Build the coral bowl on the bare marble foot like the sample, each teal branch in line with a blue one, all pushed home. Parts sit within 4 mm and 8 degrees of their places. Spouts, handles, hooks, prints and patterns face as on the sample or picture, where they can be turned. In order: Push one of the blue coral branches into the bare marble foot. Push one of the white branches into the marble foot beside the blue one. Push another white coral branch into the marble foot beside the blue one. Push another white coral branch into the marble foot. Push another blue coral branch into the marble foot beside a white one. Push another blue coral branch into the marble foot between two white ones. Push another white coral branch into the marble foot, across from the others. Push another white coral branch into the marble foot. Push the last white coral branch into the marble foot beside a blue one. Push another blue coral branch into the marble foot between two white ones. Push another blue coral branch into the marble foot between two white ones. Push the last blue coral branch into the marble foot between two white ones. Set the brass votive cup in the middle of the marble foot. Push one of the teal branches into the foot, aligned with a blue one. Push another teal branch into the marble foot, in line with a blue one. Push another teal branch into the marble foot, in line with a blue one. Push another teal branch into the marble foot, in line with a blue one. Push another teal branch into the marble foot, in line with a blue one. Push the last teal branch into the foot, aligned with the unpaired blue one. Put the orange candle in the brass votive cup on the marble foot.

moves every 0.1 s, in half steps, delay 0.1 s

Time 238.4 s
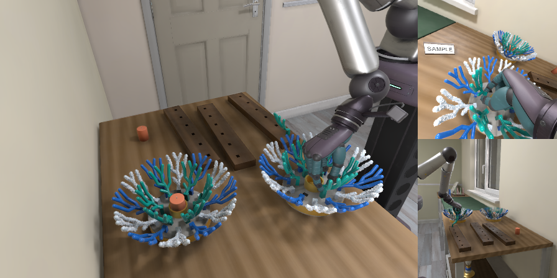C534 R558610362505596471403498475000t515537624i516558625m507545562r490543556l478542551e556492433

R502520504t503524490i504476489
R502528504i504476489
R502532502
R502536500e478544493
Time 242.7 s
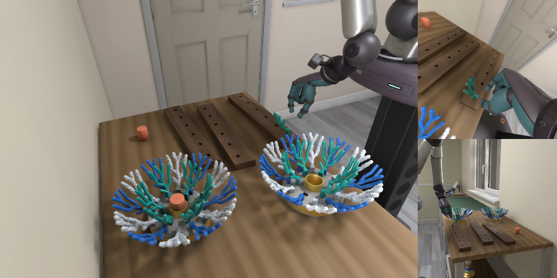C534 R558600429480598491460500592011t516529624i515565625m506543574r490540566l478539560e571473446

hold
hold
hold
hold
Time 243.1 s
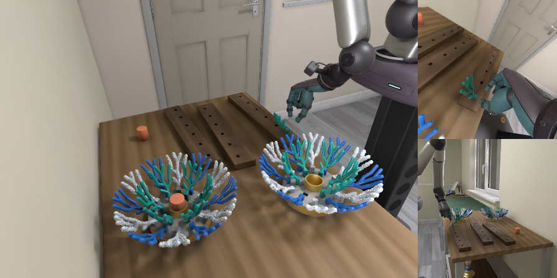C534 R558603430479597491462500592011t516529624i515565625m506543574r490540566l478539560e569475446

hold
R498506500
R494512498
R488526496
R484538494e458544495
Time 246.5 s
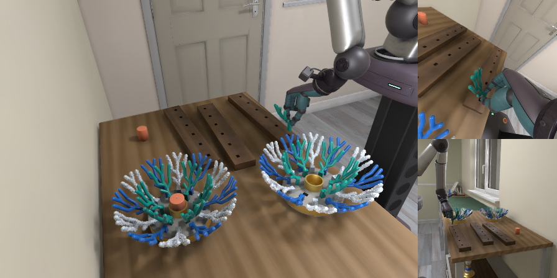C534 R555602426479597491461500592000t515535624i516556625m506545563r490542556l478542551e572473445

R495392406498486504500e588434490
R493400384498480504500
R492418366498474506500
R490448354498470506500
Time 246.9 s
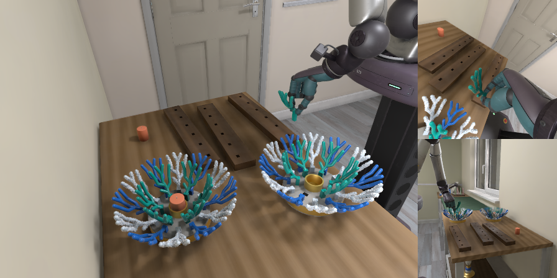C534 R553585411478597489454499589000t515535624i516556625m506545563r490542556l478542551e583464443

R490480350498468508500
R492516358496470506500
R492544370496474506500
R493570386496478504500
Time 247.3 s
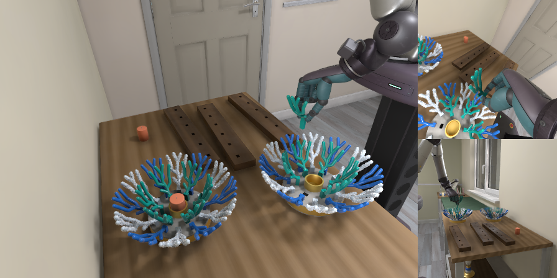C534 R552582388477596485440498580000t515535624i516556625m506545563r490542556l478542551e576470431

R493590400498484504500e425596400
R496600416498490504500e433600404
R496598428498492502500
R498582444498494502500
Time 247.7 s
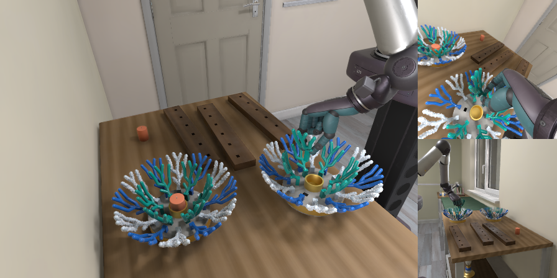C534 R550596372477596482433498575000t515535624i516556625m506545563r490542556l478542551e565484416

R499562458
R499540474
hold
hold
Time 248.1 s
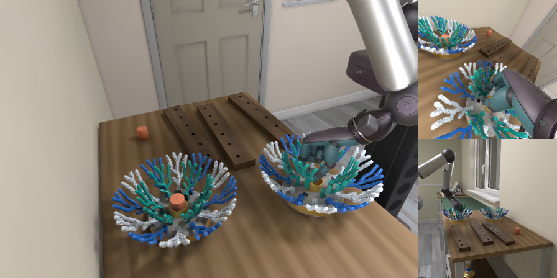C534 R550606365477595481432498573000t515535624i516556625m506545563r490542556l478542551e562492409

hold
hold
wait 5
R500500504498498500500
R500504504498496498500
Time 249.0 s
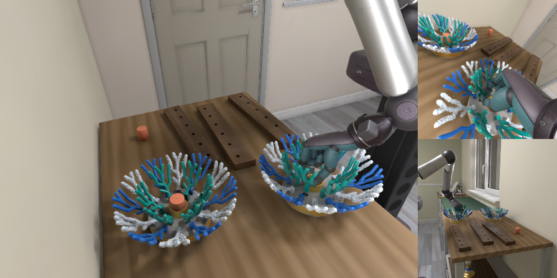C534 R550607365477595481432498573000t515535624i516556625m506545563r490542556l478542551e562492409

R498508504498494498500
R498512502
R500514500
R500514500
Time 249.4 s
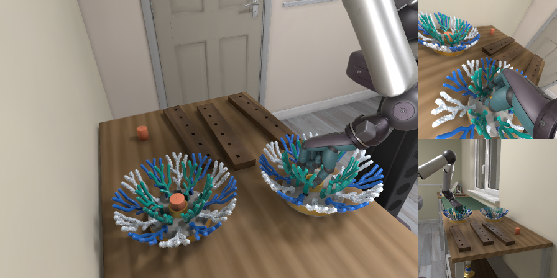C534 R549608365478595479430499571000t515535624i516556625m506545563r490542556l478542551e562493410

R502512502
R500508502
hold
hold
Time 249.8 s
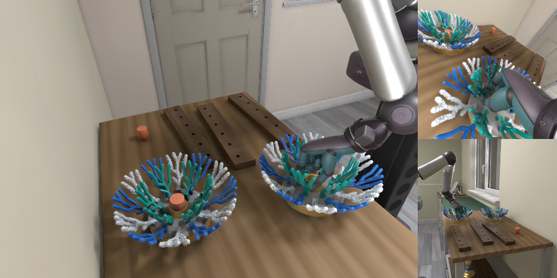C534 R549610365478595479430499571000t515535624i516556625m506545563r490542556l478542551e561494409

hold
R502506504t503520492i504481492r500501500
R504512504t503524490i504478490
R504522504i502477489
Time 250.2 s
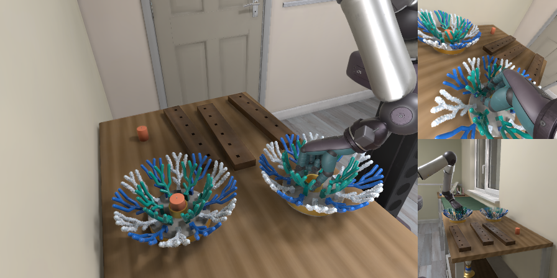C534 R550611365478595479430499571000t518536624i524555625m506545563r490543556l478542551e561495409

R502528502i497477488
R502534502
R502538502t503523491i504477490
R502536502
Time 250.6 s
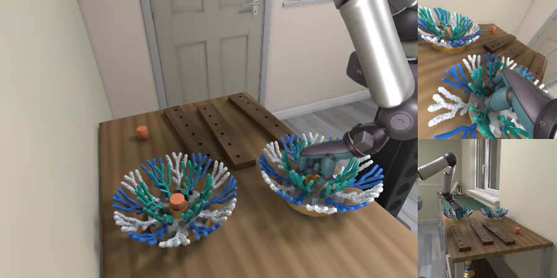C534 R549614365478595479430499571000t516536623i516556625m506545563r490543556l478542551e560497407

R500532502
Rt501523491i503476489
hold
R500526500500500496500
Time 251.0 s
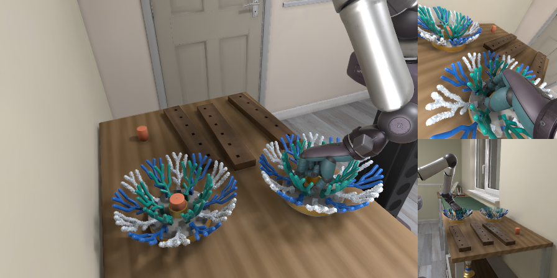C534 R550615365477595479430499571000t517536623i517556625m506545563r490543556l478542551e560498406

hold
R500526500
hold
R500524500
R502512502
R502498504t501517494i502482492
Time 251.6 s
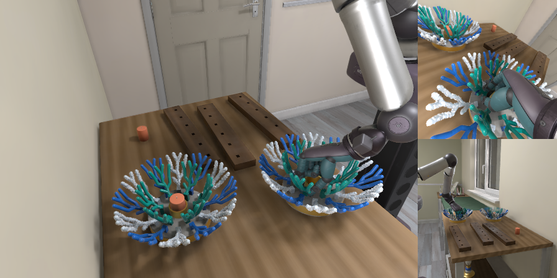C534 R550615365477595478430499571000t517537623i517556625m506545563r490543556l478542551e560498407

R502496504t500506498i500493498
Rt500499500i500501500
Rt501497500i501503500
hold
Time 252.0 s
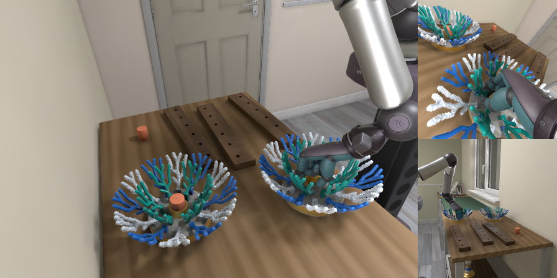C534 R550614365478595479430500571002t516535624i517558625m506545563r490543556l478542551e560497407

hold
Ri500501500
Rt500501500
Ri500502500m500500502r500499502l500499501
Rt499499500i499502500m500499505r500497503l500499504
Rm500499504r500497504l500499503
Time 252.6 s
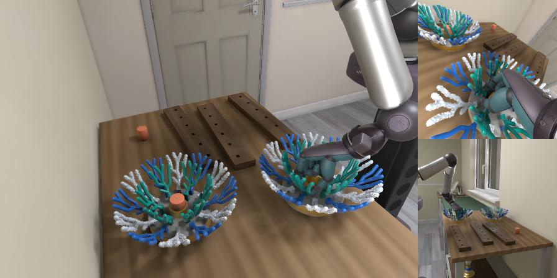C534 R550614365479595479430500571004t517533624i517560625m506545564r490542557l478541551e560497407

Rm500500502
Rm500500502r500500502l500500502
R502498502i499501500m500500502r500500502
R502492502m500500502l501498503
R502480502t499499501m500500502r500500502l501498503
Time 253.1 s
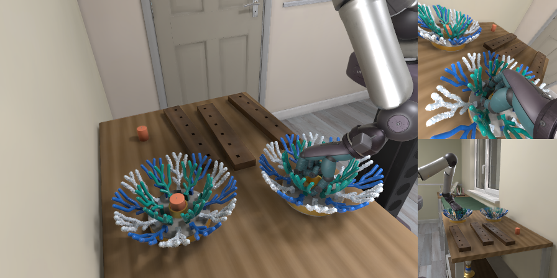C534 R550614365479595479430500571006t516532624i516562625m506544568r490540561l478540555e560497407

R500460502m500500502r500500502l501499503
R500436502t499492500i499507500m500500502r500500502e513458530
R498410504t500484500i500516500m500500502r500500502
R492390508t500485500m500500502r500500502l500500501
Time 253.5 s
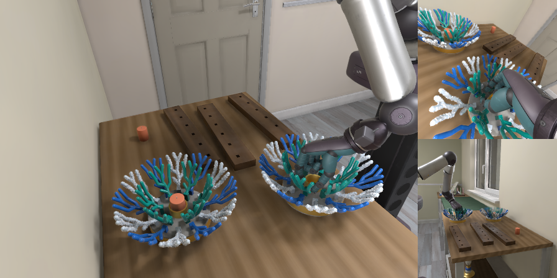C534 R550608365478595479430500571012t515528624i515566625m507544571r490540564l479539559e562491411

R477386519502496500500m500500502r500500502
R459394533504494498500i500503500m500500503
R429420552504492496500
R404446569506488494500
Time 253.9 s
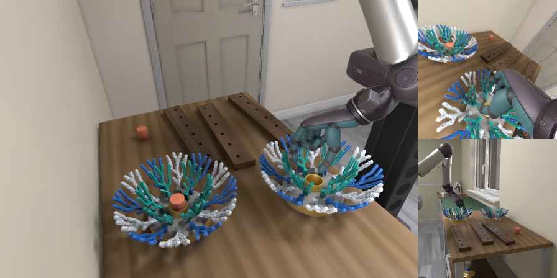C534 R546591368479596479429500570031t515515624i515579625m507544573r490540566l478539559e568478423

R382470583506486494500
R368484592508484494500e499490594
R363492596508484494500
R359496598510484494500
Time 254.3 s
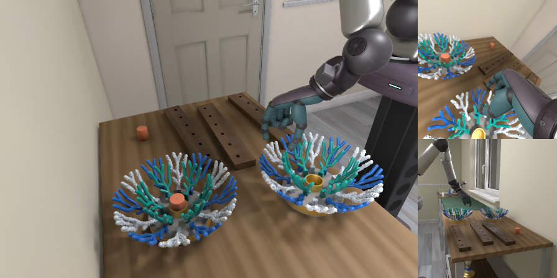C534 R528586380484597482424500565031t515515624i515579625m507544574r490540566l478539559e569475438

R359498600510484494500
R359498600510484494500
R359498600508484494500
R359498600508484496500
